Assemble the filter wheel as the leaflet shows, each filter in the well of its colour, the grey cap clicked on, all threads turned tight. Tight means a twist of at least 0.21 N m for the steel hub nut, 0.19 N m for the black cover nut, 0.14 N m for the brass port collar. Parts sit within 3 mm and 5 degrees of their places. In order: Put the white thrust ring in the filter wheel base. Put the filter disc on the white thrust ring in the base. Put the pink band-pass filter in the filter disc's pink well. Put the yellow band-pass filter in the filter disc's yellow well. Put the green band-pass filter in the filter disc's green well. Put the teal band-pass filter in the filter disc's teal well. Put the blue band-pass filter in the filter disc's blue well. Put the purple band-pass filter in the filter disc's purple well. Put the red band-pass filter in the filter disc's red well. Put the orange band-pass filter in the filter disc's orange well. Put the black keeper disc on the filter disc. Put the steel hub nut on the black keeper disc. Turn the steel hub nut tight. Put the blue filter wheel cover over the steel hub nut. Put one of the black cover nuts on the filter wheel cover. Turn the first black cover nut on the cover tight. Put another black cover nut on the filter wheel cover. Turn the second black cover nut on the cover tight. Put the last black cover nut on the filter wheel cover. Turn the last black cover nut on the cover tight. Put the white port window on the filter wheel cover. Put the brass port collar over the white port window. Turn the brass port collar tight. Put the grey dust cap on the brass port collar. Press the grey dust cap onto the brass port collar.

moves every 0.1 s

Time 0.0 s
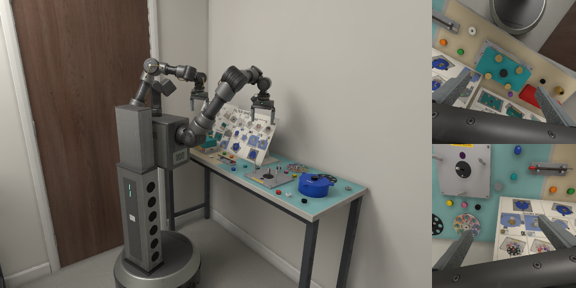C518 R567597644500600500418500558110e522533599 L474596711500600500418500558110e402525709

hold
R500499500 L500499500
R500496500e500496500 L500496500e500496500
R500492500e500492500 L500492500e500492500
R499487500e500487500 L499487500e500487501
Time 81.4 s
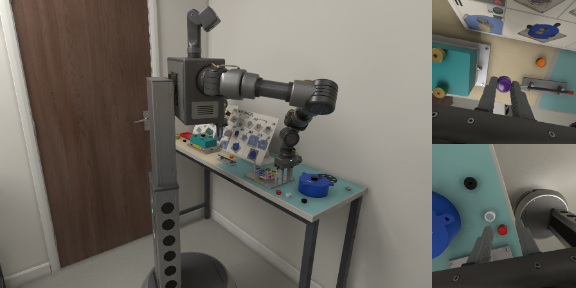C518 R580643544500600500415500447039e591538495 L509633689500600500559500419024e485538738

L522500443500480500500
L523500443500480500500
L524501444500481500500e575502449
L525500444499481500500e569492444
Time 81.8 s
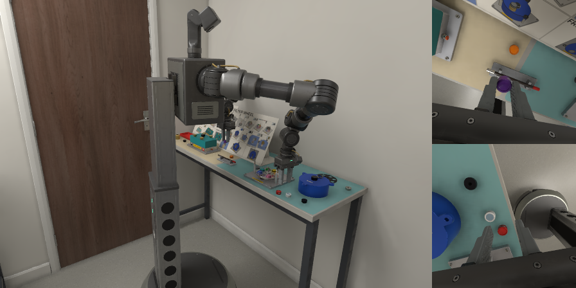C518 R580643544500600500415500447039e591539495 L518634667500600500577500436024e515541723

L526500444499480500500
L527500445500480500500
L528500445500480500500
L528500446500480500500
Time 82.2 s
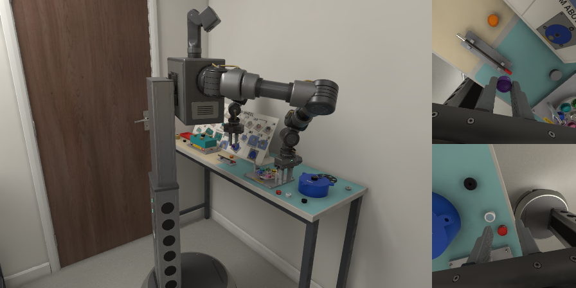C518 R580643544500600500415500447039e591539495 L528634646500600500591500459024e537540700

L529500447499480500500
L530500447499481500500e523501449
L531500447499481500500e522491446
L531500447500481499500e520488442
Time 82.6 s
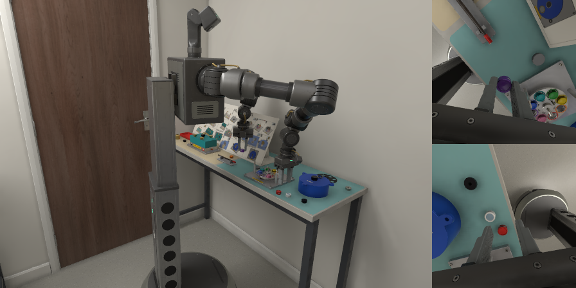C518 R580643544500600500415500447039e591538495 L540634625499600500599501484024e547539680

L532501448500480499500e515493447
L531500448500481500500e510501451
L532502449499481500500e507505451
L531506451499481499500
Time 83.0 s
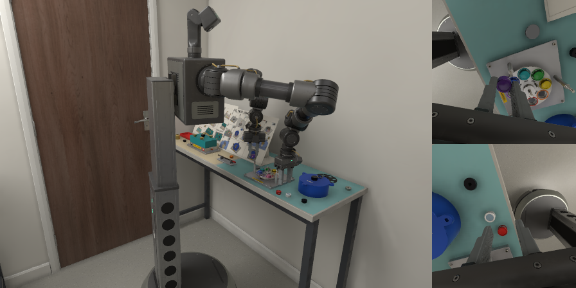C518 R580643544500600500415500447039e591539495 L553634605499600500600501510024e552538659

L528516458500482499500
L521529467500483499500
L513536479500486500500e494535476
L506534491500490499500
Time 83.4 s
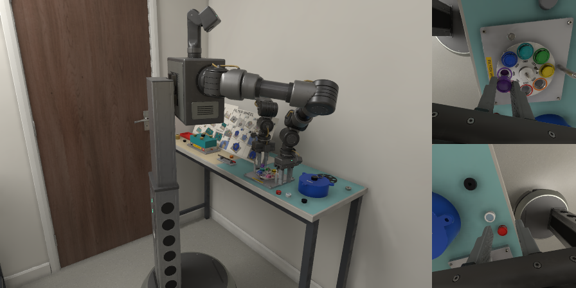C518 R580643544500600500415500447039e591539495 L562644591499600500595501533024e552547644

L502524499
L500512502
hold
hold
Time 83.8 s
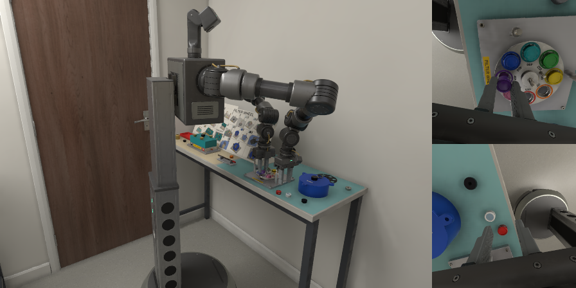C518 R580643544500600500415500447039e591539495 L562650591500600500593500536024e551553643

hold
L500505500
L499510501499500501500
L499513501
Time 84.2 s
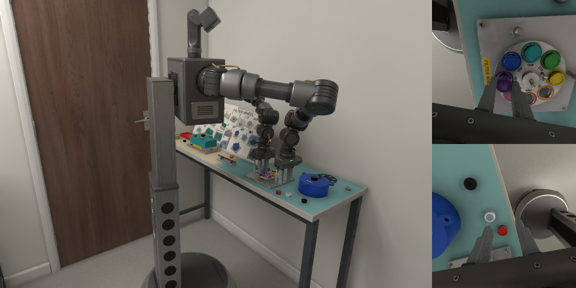C518 R580643544500600500415500447039e591539495 L562652591500600500593500536024e550554643

L499510501
L500506500
hold
hold
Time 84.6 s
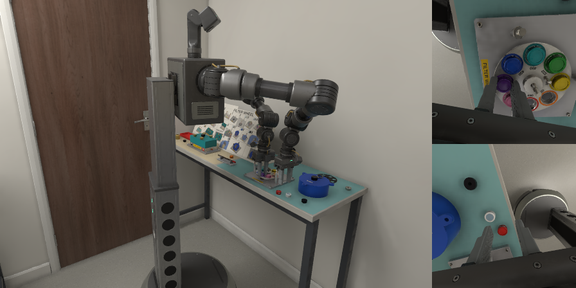C518 R580643544500600500415500447039e591539495 L562655591500600499593501536024e550556643

hold
L500500500500500500510
L500500500500500500505
hold
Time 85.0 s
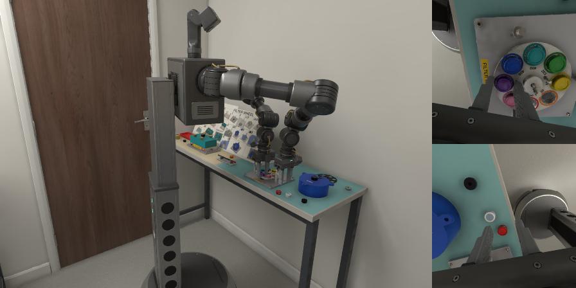C518 R580643544500600500415500447039e591539495 L562655591499600499593501536030e550556643

hold
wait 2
R499501504 L499494501
R498504511 L499484502
R496508520 L496475510
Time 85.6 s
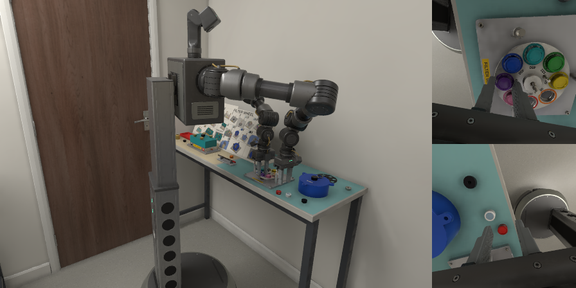C518 R579644545500600500415500447039e592539497 L562652591500600499593501536029e550554644

R493512528 L491474522
R494513527 L486480537500499500510e503483539
R495513519 L481489549
R498510509 L478496556
